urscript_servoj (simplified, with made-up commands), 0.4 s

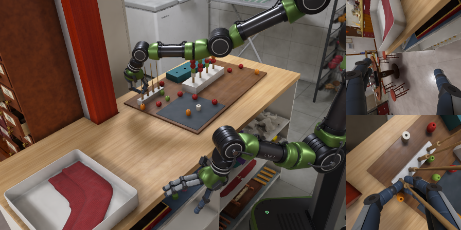R joints 8 55 35 -4 -59 157, 784 -364 90, -15 -29 -94, -97 -16 21, 1, tips 0 -9 146, 12 10 147, -12 7 146. L joints 15 5 113 0 -104 0, 593 353 103, 78 20 -60, -58 -15 -80, 126, tips 0 75 145, 12 -74 147, -12 -74 147. Torso joints 636. Base. Camera 581 1011 861, 3 -83 -56, -100 0 -6
right: servoj([0.1334, 0.9657, 0.6051, -0.0615, -1.0277, 2.7407])
right: rq_move(254)
right: set_thumb([0.000, -0.009, 0.146])
right: set_index([0.012, 0.010, 0.147])
right: set_middle([-0.012, 0.007, 0.146])
left: servoj([0.2563, 0.0832, 1.9748, 0.0049, -1.8224, -0.0041])
left: rq_move(0)
left: set_thumb([0.000, 0.075, 0.145])
left: set_index([0.012, -0.074, 0.147])
left: set_middle([-0.012, -0.074, 0.147])
set_torso([0.636])
set_base([0.000, 0.000, 0.0000])

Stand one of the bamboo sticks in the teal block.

right: servoj([0.1209, 0.8015, 1.1104, -0.0643, -1.3679, 2.7399])
right: rq_move(255)
right: set_thumb([0.000, -0.005, 0.144])
right: set_index([0.012, 0.006, 0.145])
right: set_middle([-0.012, 0.006, 0.146])
